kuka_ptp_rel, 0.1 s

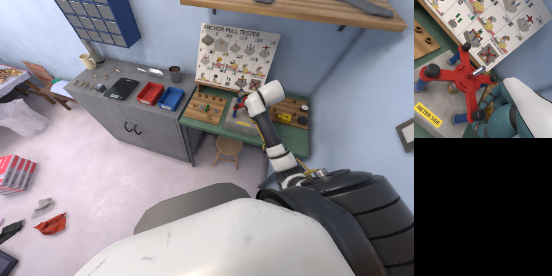R joints 9 26 108 0 -89 30, 449 -426 991, -7 -14 -99, 86 -51 1, 12, tips 15 27 124, 15 65 126, 6 44 66, -10 42 59, -22 40 53. Torso joints 450. Base. Camera 56 -25 1537, 50 -16 -85, -30 -95 0

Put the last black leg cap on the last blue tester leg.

GRIP(17.7)
SET_middle({middle_x 0.0, middle_y 0.3, middle_z 1.3})
SET_ring({ring_x 0.0, ring_y 0.0, ring_z 1.0})
